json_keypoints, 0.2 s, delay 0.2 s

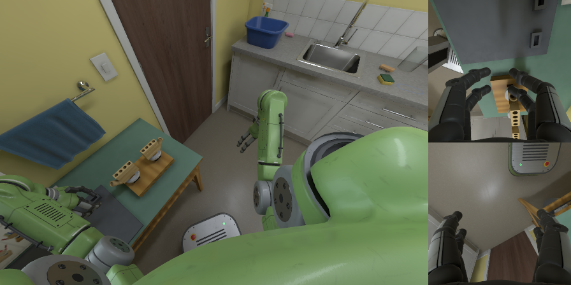R 381 -342 218, 0 0 -100, 0 100 0, 126, tips 18 -74 147, 18 74 147, -18 74 147, -18 -74 147. L 379 398 186, 6 -13 -99, 90 44 0, 31, tips 19 24 147, 18 -24 147, -18 -24 147, -18 24 147. Base. Camera 97 -25 802, 51 -20 -84, -36 -93 0
{"right": {"points": [380.8, -342.0, 338.5, 380.6, -414.9, 218.4, 380.6, -268.8, 218.6], "thumb": [18.4, -73.9, 146.7], "index": [18.4, 73.7, 146.7], "middle": [-18.4, 73.7, 146.7], "ring": [-18.4, -73.7, 146.7]}, "left": {"points": [371.1, 413.8, 304.6, 402.0, 409.3, 185.9, 355.7, 386.8, 185.9], "thumb": [18.6, 23.8, 146.5], "index": [18.4, -23.7, 146.8], "middle": [-18.4, -23.8, 146.6], "ring": [-18.4, 23.8, 146.6]}, "base": [0.0, 0.0, 0.000]}

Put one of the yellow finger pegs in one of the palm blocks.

{"right": {"points": [381.1, -341.7, 338.3, 380.9, -414.7, 218.3, 380.9, -268.6, 218.3], "index": [18.4, 73.6, 146.7], "middle": [-18.4, 73.6, 146.7], "ring": [-18.4, -73.6, 146.7]}, "left": {"points": [298.9, 491.1, 289.1, 331.5, 484.1, 170.9, 285.4, 460.1, 171.0], "thumb": [18.6, 24.0, 146.6], "index": [18.4, -24.0, 146.9], "middle": [-18.4, -24.1, 146.7], "ring": [-18.4, 23.7, 146.9]}}
